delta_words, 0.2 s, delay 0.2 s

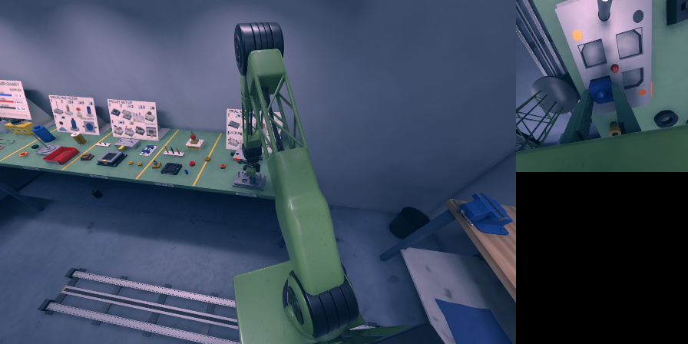R -32 805 704, 0 100 0, 19 0 98, 31. Base. Camera 858, 0 72 69, 100 0 0

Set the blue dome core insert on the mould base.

R down 9 tipaway 0 close 30 B500500500
